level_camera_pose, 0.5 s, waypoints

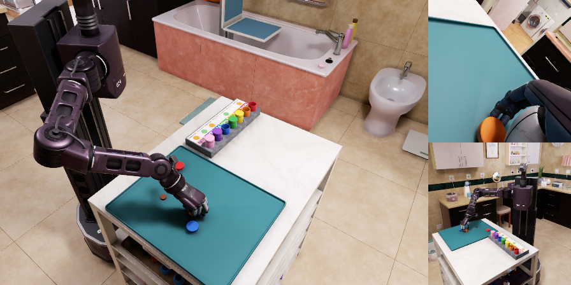R -47 801 574, 1 100 0, 95 0 -30, 33, tips 13 13 105, 20 59 106, 5 58 106, -8 34 55, -18 33 50. Base. Camera 823, 1 67 74, 100 -1 0
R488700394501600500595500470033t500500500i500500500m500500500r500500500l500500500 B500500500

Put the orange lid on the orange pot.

R489690396500600500596500471015t501517497i499493498m500494497r500500497l501500497
